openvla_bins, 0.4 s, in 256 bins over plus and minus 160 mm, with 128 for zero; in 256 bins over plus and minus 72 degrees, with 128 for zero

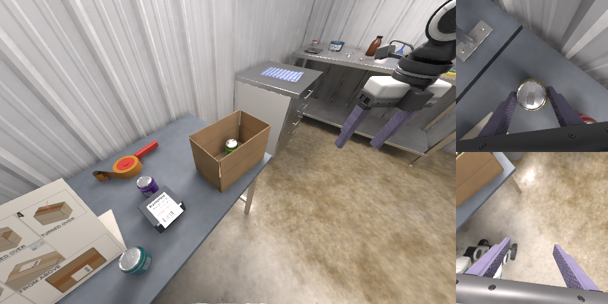R 358 -26 418, 0 70 72, 100 0 0, 90. L -832 298 441, -30 70 65, -15 -71 69, 65. Base. Head 0 46. Camera 1364, 0 -70 -72

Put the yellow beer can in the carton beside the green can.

128 128 128 128 128 128 179 131 89 106 128 130 130 110 128 128 128 128 128
